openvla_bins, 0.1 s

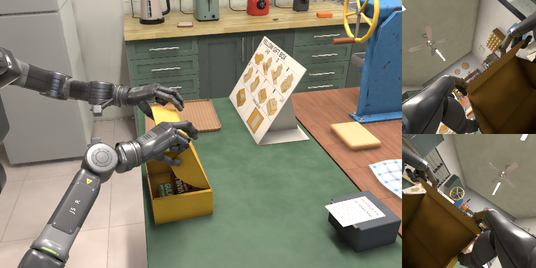R -43 35 932, 65 35 67, 49 -87 -2, 60, tips 13 9 124, 24 84 125, 6 85 125, -10 40 66, -21 39 60. L -85 -56 1097, 77 61 21, -62 60 51, 60, tips 12 -9 124, 24 -84 125, 6 -84 125, -10 -41 66, -21 -39 59. Base. Camera 688, -3 -87 -49

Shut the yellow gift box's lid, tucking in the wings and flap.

128 128 128 128 128 128 160 128 128 128 128 128 128 128 128 128 128 128 128 128 128 128 128 128 128 128 128 128 161 128 128 128 128 128 128 128 128 128 128 128 128 128 128 128 128 128 128
